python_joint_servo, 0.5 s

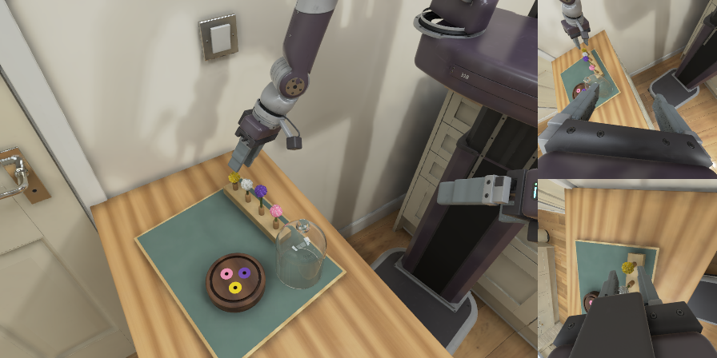R joints 27 21 83 59 0 -11 53, 442 -387 113, 43 -22 -87, -90 -22 -38, 36. L joints 2 36 7 116 54 53 -7, 376 52 299, -20 -65 -73, -69 62 -37, 94. Torso joints 927. Camera 778 92 651, -46 -53 -71, -75 67 -1
right.servo_j([0.480, 0.369, 1.441, 1.022, -0.005, -0.199, 0.917])
right.gripper.move(0.036)
left.servo_j([0.028, 0.623, 0.120, 2.025, 0.947, 0.923, -0.122])
left.gripper.move(0.094)
torso.move(0.927)

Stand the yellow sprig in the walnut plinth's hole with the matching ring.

right.servo_j([0.479, 0.411, 1.435, 0.992, -0.003, -0.209, 0.916])
left.servo_j([0.027, 0.623, 0.120, 2.025, 0.947, 0.923, -0.122])
